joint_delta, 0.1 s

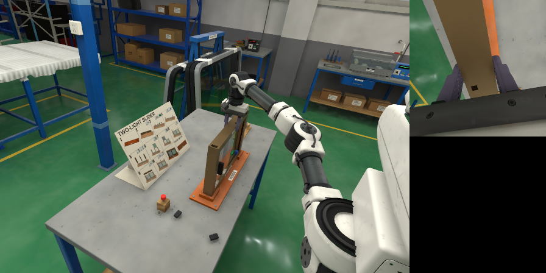R joints 75 101 -84 47 -88 101 -119, 662 -531 289, 0 -3 -100, 100 2 0, 44. Torso joints 686. Base. Camera 385 377 804, 35 -78 -53, -89 -46 9

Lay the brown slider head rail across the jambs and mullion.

R497499500494501502497490 B500500500
